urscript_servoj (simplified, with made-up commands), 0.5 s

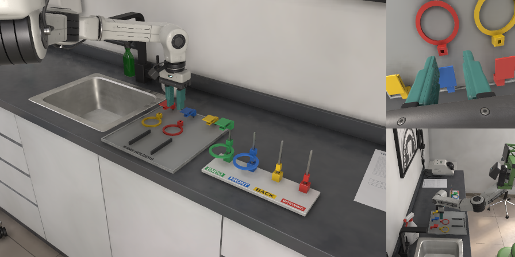R joints -51 78 97 75 -80 -80 -29, 865 96 88, 0 0 -100, -7 100 0, 33. Torso joints 563. Base. Camera 27 -685 647, 67 56 -50, 65 -76 1
servoj([-0.8967, 1.3573, 1.6973, 1.3083, -1.3973, -1.3940, -0.5137])
rq_move(165)
set_torso([0.563])
set_base([0.000, 0.000, 0.0000])

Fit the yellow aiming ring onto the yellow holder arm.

servoj([-0.9940, 1.3324, 1.7055, 1.2090, -1.3925, -1.3633, -0.3241])
set_torso([0.565])
